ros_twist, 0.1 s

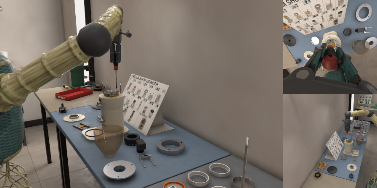R 676 -100 413, -2 1 -100, -50 -86 0, 30. Base. Camera 151 -1365 594, 46 85 -27, 88 -48 -1

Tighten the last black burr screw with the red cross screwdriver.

twist: {linear: {x: 0.001, y: 0.004, z: -0.049}, angular: {x: 0.00, y: 0.00, z: 0.00}}
gripper: {position: 0.000}
cmd_vel: {linear: {x: 0.000, y: 0.000}, angular: {z: 0.00}}
